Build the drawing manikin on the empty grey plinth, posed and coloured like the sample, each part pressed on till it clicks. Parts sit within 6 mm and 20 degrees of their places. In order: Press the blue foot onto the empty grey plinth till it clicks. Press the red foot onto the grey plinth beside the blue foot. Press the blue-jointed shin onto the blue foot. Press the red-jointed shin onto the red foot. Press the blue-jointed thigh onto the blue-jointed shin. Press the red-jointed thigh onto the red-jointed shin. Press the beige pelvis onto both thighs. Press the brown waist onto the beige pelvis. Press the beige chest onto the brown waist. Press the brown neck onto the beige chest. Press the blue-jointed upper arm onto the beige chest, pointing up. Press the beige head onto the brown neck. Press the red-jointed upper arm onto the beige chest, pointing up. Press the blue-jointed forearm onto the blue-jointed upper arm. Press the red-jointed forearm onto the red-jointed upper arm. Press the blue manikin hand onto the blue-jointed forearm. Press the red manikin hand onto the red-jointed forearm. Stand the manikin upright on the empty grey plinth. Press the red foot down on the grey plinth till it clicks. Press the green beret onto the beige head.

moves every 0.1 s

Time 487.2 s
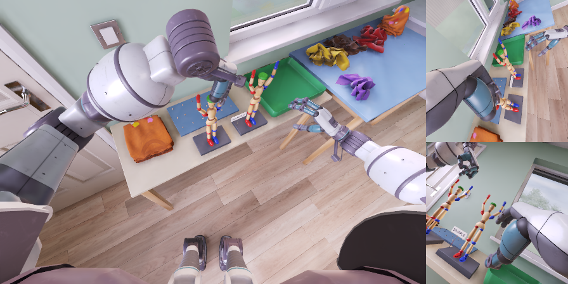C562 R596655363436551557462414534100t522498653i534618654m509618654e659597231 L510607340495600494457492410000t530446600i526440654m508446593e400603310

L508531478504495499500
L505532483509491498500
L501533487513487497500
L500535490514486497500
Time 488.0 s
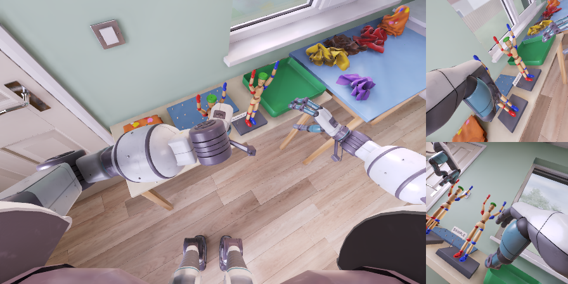C562 R596655363436551557462414534100t522498653i534618654m509618654e660597231 L511635333500597525489525404000t530446600i526440654m508446593e399623288

L495537501515486497500
L495537502514486497500e503519473
L495537503514485498500e505517476
L495537505515485498500e509516478
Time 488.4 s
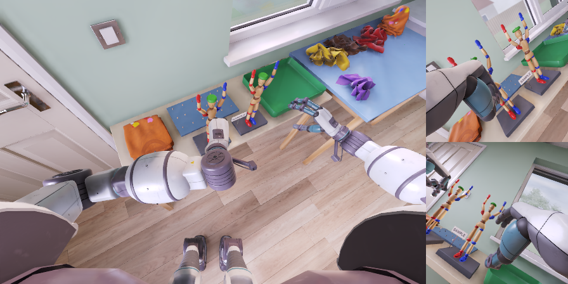C562 R596655363436551557462414534100t522498653i534618654m509618654e660597231 L509649335497590543510543410000t530446600i526440654m508446593e400631277

L495536505515486497500e511516479
L495537506514486497500e513517481
L495536508514486497500
L495535510515486498500e522520473
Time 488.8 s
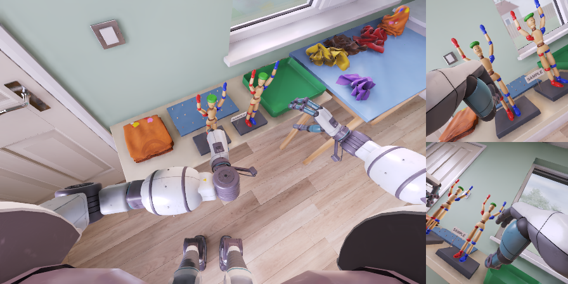C562 R596655363436551557462414534100t522498653i534618654m509618654e660597231 L507663338491580559528559424000t530446600i526440654m508446593e405638269

L496537510513487498500e525524463
L495537510511489498500e524521469
L495533510508492498500e517512484
L496526511
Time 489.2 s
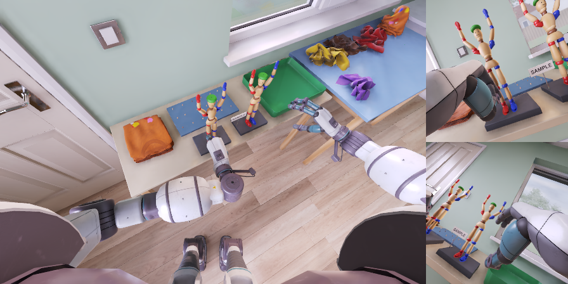C562 R596655363436551557462414534100t522498653i534618654m509618654e659597231 L505677343484572568540568438000t530446600i526440654m508446593e414645258

L497519510501499500500
L497516506
L499511503
L499507502
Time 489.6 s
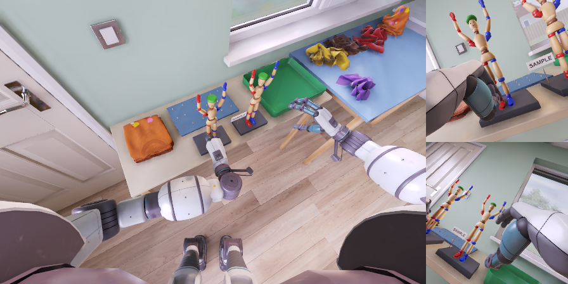C562 R596655363436551557462414534100t522498653i534618654m509618654e660597231 L504683345484572568540568438000t530446600i526440654m508446593e415646257

L500505502
L499505502
hold
L500501501
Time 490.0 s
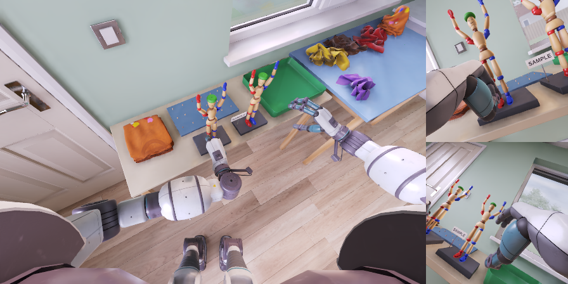C562 R596655363436551557462414534100t522498653i534618654m509618654e660597231 L504684346484572568540568438000t530446600i526440654m508446593e415646257

L500500500
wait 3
L500501501
L499503503
L499504504
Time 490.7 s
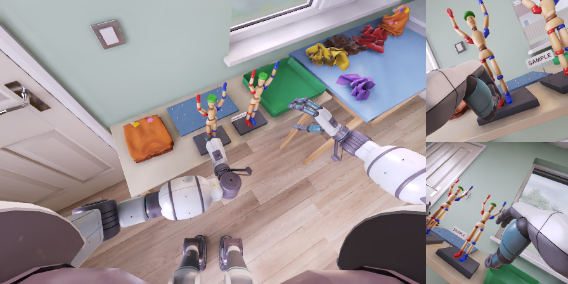C562 R596655363436551557462414534100t522498653i534618654m509618654e660597231 L503685346484572568540568438000t530446600i526440654m508446593e415646257

L499504504
L499504503
L498504503
L498504503
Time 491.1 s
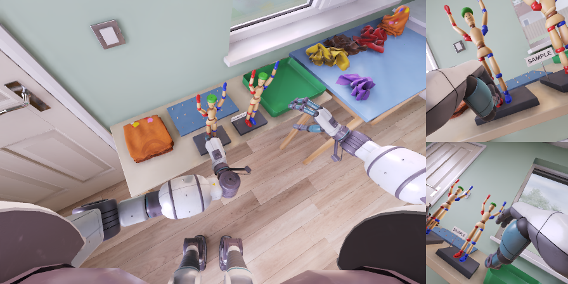C562 R596655363436551557462414534100t522498653i534618654m509618654e660597231 L503686348484572568540567438000t530446600i526440654m508446593e415646258

L499504502
L500504501
L500505501e500499503
L499505501
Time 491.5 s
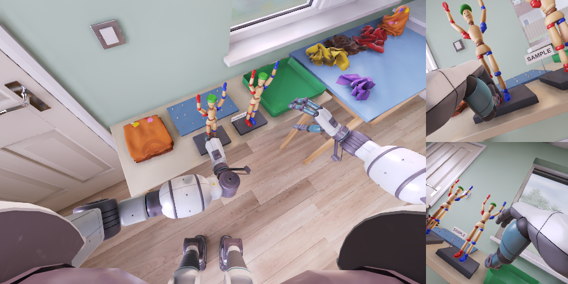C562 R596655363436551557462414534100t522498653i534618654m509618654e660597231 L503688348484572568540568438000t530446600i526440654m508446593e416646258

L499505502
L499505501i500501500
L499506502
hold
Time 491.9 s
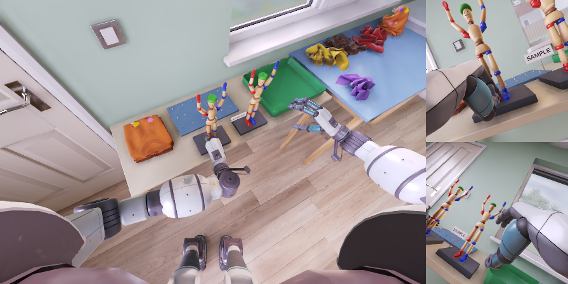C562 R596655363436551557462414534100t522498653i534618654m509618654e659597231 L503689349484571568540568438000t530445600i526438654m508446593e416646259

L498506502
Li500503499
L497506502
L496505501i501504499
L495505501i501505498
L495505501
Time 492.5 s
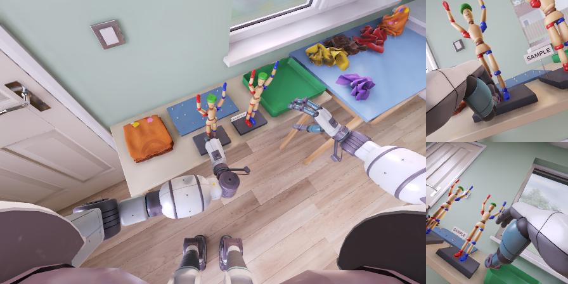C562 R596655363436551557462414534100t522498653i534618654m509618654e659597231 L503689349484571568540568438000t530445600i526439654m508446593e415646258

L495505501
L495506500i500502499
hold
L496506500
Li500503499
hold
Li500501500
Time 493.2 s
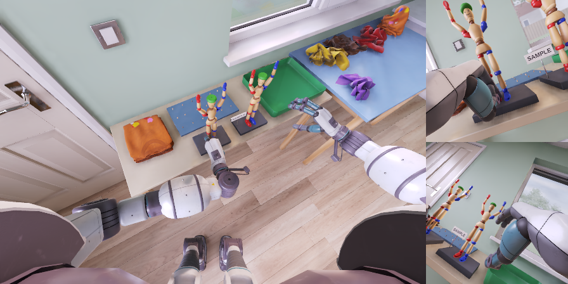C562 R596655363436551557462414534100t522498653i534618654m509618654e659597231 L502689349484571568540568438000t530446600i526440654m508446593e415646258

Li500502499
L497506501
L499505502i500504499
L500503502
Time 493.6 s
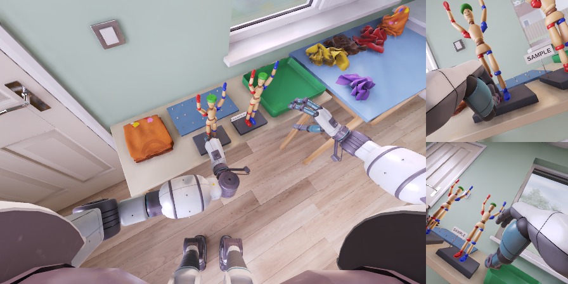C562 R596655363436551557462414534100t522498653i534618654m509618654e659597231 L503689349484571568540568438000t530445600i526439654m508446593e416646258

L500499501
L499496500i500505498
L499492498i500504498
L501489496i500503499
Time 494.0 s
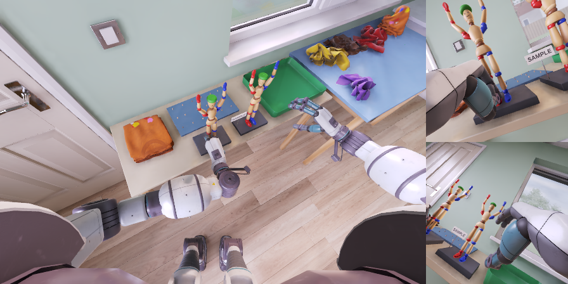C562 R596655363436551557462414534100t522498653i534618654m509618654e660597230 L503687348484572568540568438000t530445600i526444652m508446593e415646258

L502487495i500499500e498498502
L503484493i500500501e497498502
L503477491e497499501
L504471487498502501500e493498500
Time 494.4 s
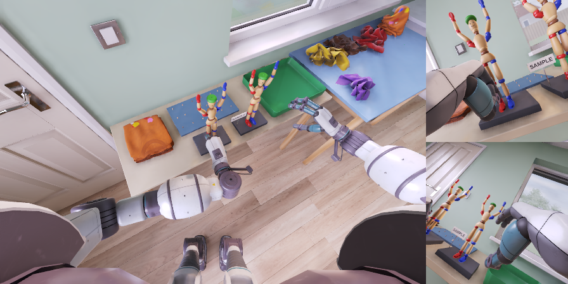C562 R596655363436551557462414534100t522498653i534618654m509618654e660597231 L504681346484572568540567438000t530445600i526443652m508446593e414645258

L504466486496506502500e486494503
L505463487493510503500e480490506
L504464488490513503500e476487509
L505465489489515503500e475486511
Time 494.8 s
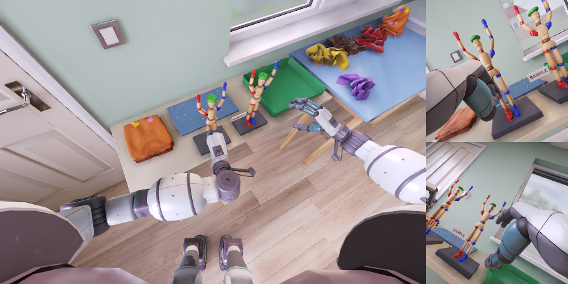C562 R596655363436551557462414534100t522498653i534618654m509618654e660597231 L506666340489577562529562427000t530445600i527443652m508446593e407642261

L505466490489516503500e476485513
L505467492489516504500e479484516
L505466493489516504500e481483518
L505466494489516503500e484482521
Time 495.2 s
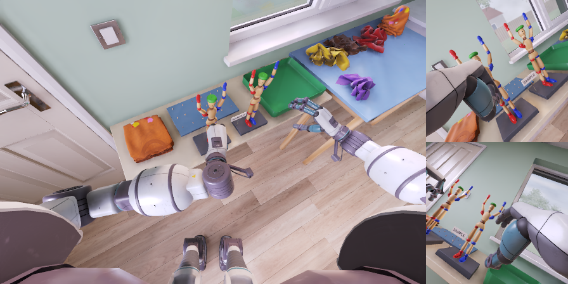C562 R596655363436551557462414534100t522498653i534618654m509618654e660597231 L508654336497585553511553416000t530445600i527443652m508446593e399635267

L504466495488516503500e486481523
L504466496488516504500e489481526
L505465497488516504500e492479528
L505465498488516503500e494478530
